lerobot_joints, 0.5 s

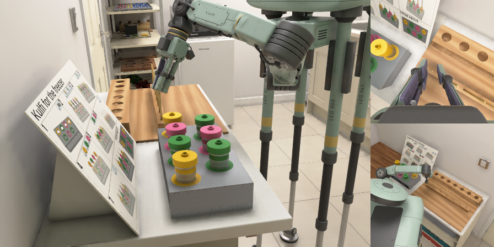R joints -40 112 60 125 85 99 94, 623 -172 1014, 50 -2 -87, -5 -100 0, 22. Torso joints 577. Base. Camera 1230 656 1296, -60 -71 -37, -75 66 -4
{"j1.pos": -40.0, "j2.pos": 112.4, "j3.pos": 60.0, "j4.pos": 124.7, "j5.pos": 84.6, "j6.pos": 98.7, "j7.pos": 94.1, "grip.pos": 19, "t1.pos": 576.5, "forward.pos": 0.0, "left.pos": 0.0, "turn_left.pos": 0.0}

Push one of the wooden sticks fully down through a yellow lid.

{"j1.pos": -40.4, "j2.pos": 109.9, "j3.pos": 65.4, "j4.pos": 129.4, "j5.pos": 89.2, "j6.pos": 95.4, "j7.pos": 90.9, "grip.pos": 19, "t1.pos": 576.6, "forward.pos": 0.0, "left.pos": -0.1, "turn_left.pos": 0.0}
